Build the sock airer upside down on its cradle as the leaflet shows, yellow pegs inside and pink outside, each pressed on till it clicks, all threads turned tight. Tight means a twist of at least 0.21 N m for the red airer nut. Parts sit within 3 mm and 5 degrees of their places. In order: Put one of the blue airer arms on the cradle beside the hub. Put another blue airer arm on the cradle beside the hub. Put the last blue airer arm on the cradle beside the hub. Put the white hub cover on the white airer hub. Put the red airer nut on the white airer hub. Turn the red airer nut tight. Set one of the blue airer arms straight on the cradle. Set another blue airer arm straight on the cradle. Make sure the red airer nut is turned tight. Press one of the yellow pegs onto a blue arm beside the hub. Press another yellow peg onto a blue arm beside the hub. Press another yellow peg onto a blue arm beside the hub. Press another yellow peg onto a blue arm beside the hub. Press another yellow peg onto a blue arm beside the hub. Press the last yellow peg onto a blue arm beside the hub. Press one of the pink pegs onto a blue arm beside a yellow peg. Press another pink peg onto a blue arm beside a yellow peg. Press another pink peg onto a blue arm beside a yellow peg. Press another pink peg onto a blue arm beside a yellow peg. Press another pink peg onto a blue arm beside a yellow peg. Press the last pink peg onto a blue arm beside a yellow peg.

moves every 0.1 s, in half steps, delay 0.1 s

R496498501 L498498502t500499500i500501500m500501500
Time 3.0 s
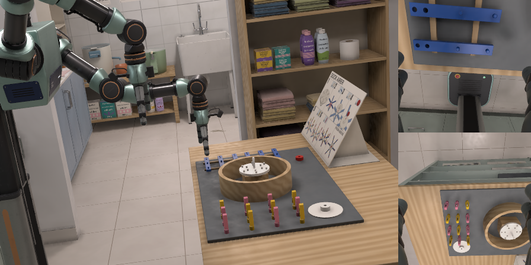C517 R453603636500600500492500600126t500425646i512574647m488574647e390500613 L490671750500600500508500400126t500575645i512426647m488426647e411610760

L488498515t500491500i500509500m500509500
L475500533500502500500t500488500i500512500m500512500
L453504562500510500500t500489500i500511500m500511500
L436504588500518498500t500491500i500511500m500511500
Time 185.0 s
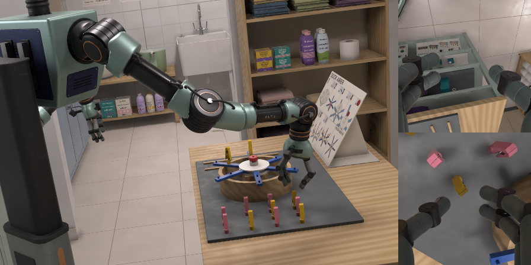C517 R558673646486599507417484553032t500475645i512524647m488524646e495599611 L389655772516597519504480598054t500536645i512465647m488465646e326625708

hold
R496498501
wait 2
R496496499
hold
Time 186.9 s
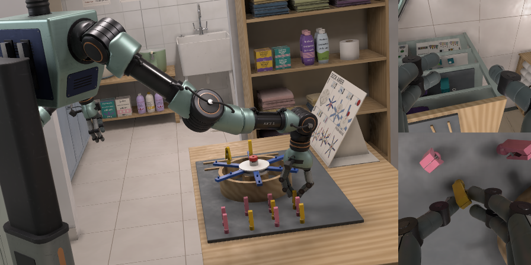C517 R558682646486599506416485552008t500487646i512511647m488512646e495600616 L389655772516597519504480598054t500536645i512465647m488465646e326625708

R496488499i500500499m500496500
R496472499m500496500
R496448512500510500500m500496500
R496424530500522500500t500502500i500499500
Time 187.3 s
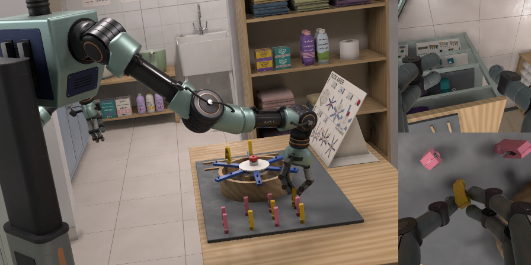C517 R558679647486599506416485553007t500485646i512512647m488508646e495600614 L389655772516597519504480598054t500536645i512465647m488465646e326625708

R492416561500540502500t500515494i500489496m500491496
R490422591502558502500t500526486i500480490m500483490
R487438613501566504500t500530481i500474486m500479487
R486450621501568504500t500526483m500484490
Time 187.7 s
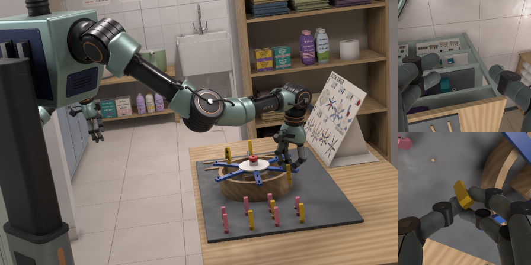C517 R557663661488599511437484576000t500492643i512512647m488498642e495600614 L389655771516597519504480598054t500536645i512465647m488465646e326625708

R487458627503570506500t500525485i500471485
R487466627503570506500t500524486m500488493
R486472621503564506500
R487478615503558506500i500471484
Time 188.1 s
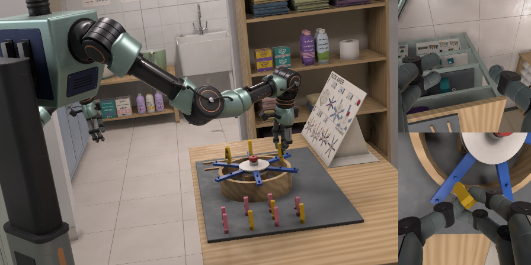C517 R556656687491598518481481596000t500492643i512512647m488496641e495601629 L389655772516597519504480598054t500536645i512465647m488465646e326625708

R489486595503542506500
R490494571504522503500
R494504542502508500500
R496512514
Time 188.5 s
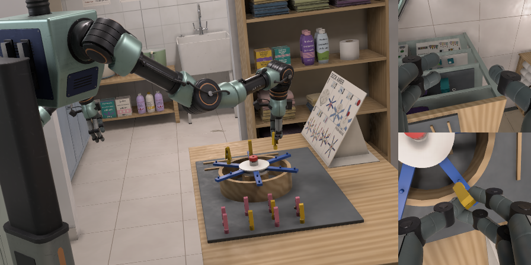C517 R554654706492597522506479598000t500492643i512512647m488496641e494598645 L389655772516597519504480598054t500536645i512465647m488465646e326625708

R498508500
R499504496
hold
R498498500500502500500
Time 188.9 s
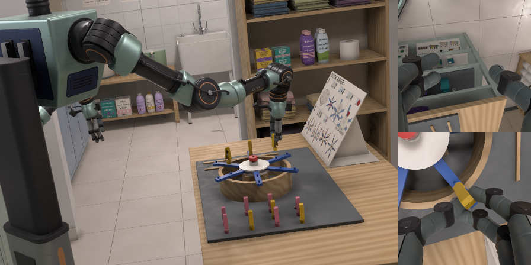C517 R554656706492597522506479598000t500492643i512512647m488496641e494597647 L389655772516597519504480598054t500536645i512465647m488465646e326625708

hold
Rt500523486i500470483
hold
hold
R497496496
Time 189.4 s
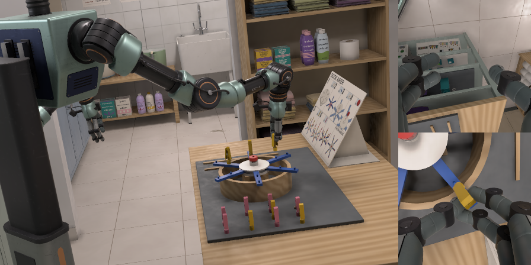C517 R554656707492597522507479597000t500492643i512512647m488496641e494597647 L389655772516597519504480598054t500536645i512465647m488465646e326625708

hold
hold
R498498498
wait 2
R498508498500504500500
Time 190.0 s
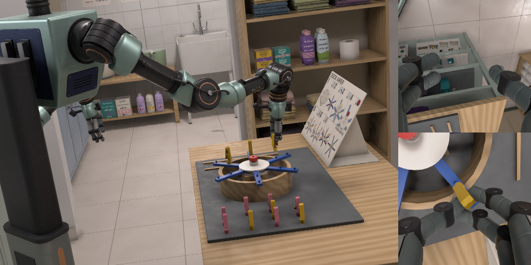C517 R554656706492597522507479597000t500492643i512512647m488496641e494597647 L389655772516597519504480598054t500536645i512465647m488465646e326625708

R498518498500506500500
R498524498t500523487i500469482
R498520500
R498514500
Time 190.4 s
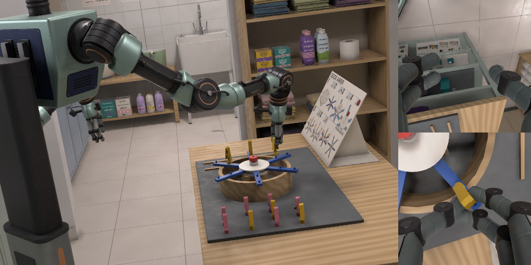C517 R554660706493597522510479597000t500492643i512512647m488496641e493598647 L389655772516597519504480598054t500536645i512465647m488465646e326625708

R496512499
R496514497
R495518495
R495522495498502502500
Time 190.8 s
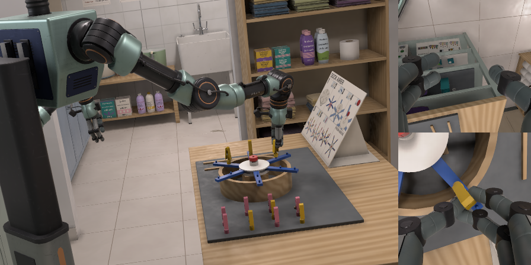C517 R554661706493597522509479597000t500492643i512512646m488496641e493597648 L389655772516597519504480598054t500536645i512465647m488465646e326625708

R495524495
hold
Rt500522488i500468482m500488493
R497514496
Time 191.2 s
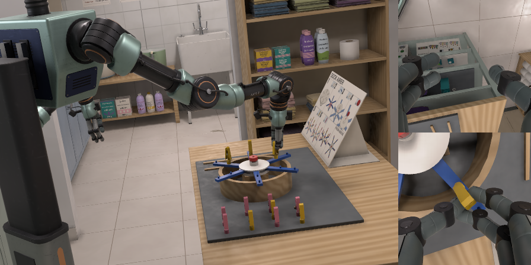C517 R554663706493597522510479597000t500493643i512512646m488496641e493597648 L388655772516597519504480598054t500536645i512465647m488465646e326625708

hold
Rt500517492i500475487m500491495
R496508497500500500500t500506498i500491497m500497499
R498500500t500499500i500501500m500501500
R498498500t500498500i500502500m500502500
R498498500t500497500i500503500m500503500
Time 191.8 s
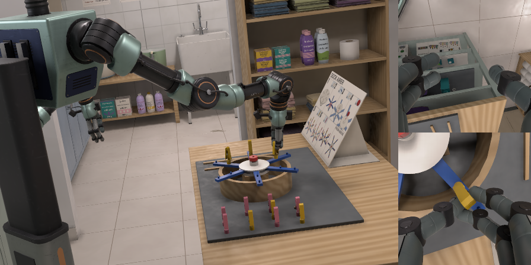C517 R554663706493597522510479597000t500492644i512512647m488497642e493597648 L388655772516597519504480598054t500536645i512465647m488465646e326625708

R496496499t500496500i500503500m500504500
R496490499502500498500t500486501i500512500m500520503
R496468497m500521504
R495444489500496500500i500507500m500519504
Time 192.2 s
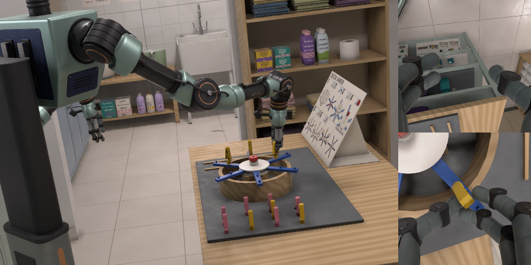C517 R554662706493597522510479597007t500486644i512517647m488503643e493598648 L389655772516597519504480598054t500536645i512465647m488465646e326625708

R493428463498484498500t500496501m500511502
R485432427497472496500t500498501m500506501
R478458390497456494500
R476488366497444494500m500502500
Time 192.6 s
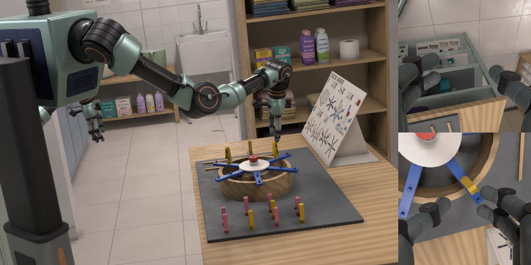C517 R553650700493598521500479598030t500476645i512525647m488522646e494600639 L389655772516597519504480598054t500536645i512465647m488465646e326625708

R473514355497438496500
R473526357496438497500
R474536361496438497500
R474542365498438498500
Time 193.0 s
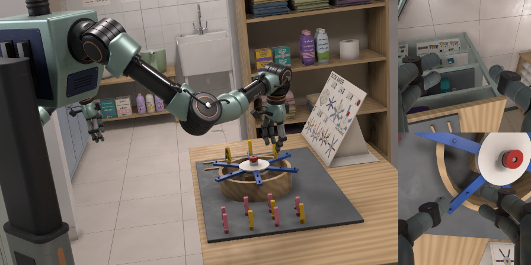C517 R548651671490598515460483590032t500475645i512525647m488524646e493602611 L389655771516597519504480598054t500536645i512465647m488465646e326625708

R474548365498438498500
R475552374498442498500
R477560388500452500500
R483560417500468500500
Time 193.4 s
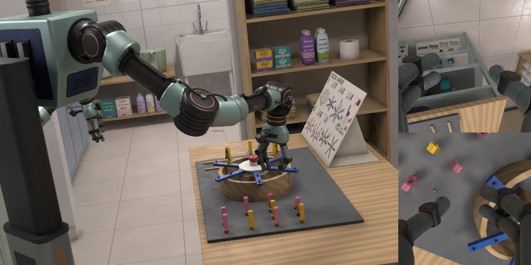C517 R543661644487599508425485565032t500475645i512525647m488524646e491592587 L389655772516597519504480598054t500536645i512465647m488465646e326625708

R489552450500482500500
R494536481
R497518496
R496506499
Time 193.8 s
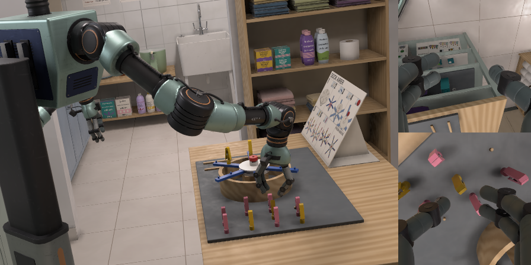C517 R540672633486599507416484552032t500475645i512525647m488524646e488591582 L389655772516597519504480598054t500536645i512465647m488465646e326625708

R496498499
hold
hold
hold
